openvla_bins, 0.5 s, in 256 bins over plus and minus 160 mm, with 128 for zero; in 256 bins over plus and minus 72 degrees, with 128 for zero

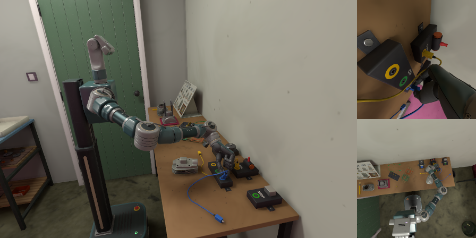R 200 242 851, -23 78 -58, 96 26 -2, 0, tips 7 39 123, 15 61 127, 7 45 63, -10 43 56, -22 41 51. Base. Camera 581, -5 -94 -35

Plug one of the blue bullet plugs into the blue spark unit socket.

130 113 124 127 131 118 0 127 120 133 126 136 134 128 128 128 128 128 128 128 128 128 128 128 128
